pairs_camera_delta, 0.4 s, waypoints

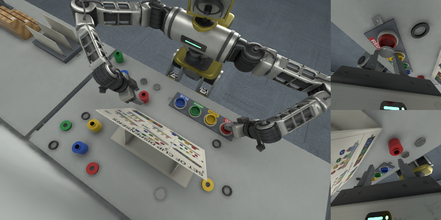R -123 -66 692, 38 24 89, -32 -87 37, 66. L 311 73 716, -17 -1 98, -95 27 -16, 40. Base. Camera 744, 4 -41 -91

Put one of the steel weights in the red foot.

R: position x=+0 y=+0 z=+0 | L: position x=+0 y=+3 z=+6 rotation rx=+0.0 ry=+0.0 rz=-0.1 grip=-10
